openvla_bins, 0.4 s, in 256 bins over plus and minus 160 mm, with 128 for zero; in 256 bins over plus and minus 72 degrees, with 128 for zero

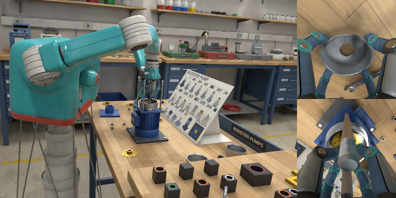R 4 -17 1183, -7 96 27, -34 -28 90, 16, tips 0 -14 123, 15 0 123, 0 16 123, -15 0 123. L -28 65 1487, -8 96 27, 93 -2 35, 78, tips 0 46 124, 45 0 123, 0 -45 123, -46 0 123. Base. Camera 498, 7 -96 -27

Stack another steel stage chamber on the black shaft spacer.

128 127 128 128 128 128 60 128 121 128 135 128 128 128 135 128 122 128 128 128 128 128 128 128 128 127 128 128 128 128 128 128 128 128 128 128 128 128 128 128 128
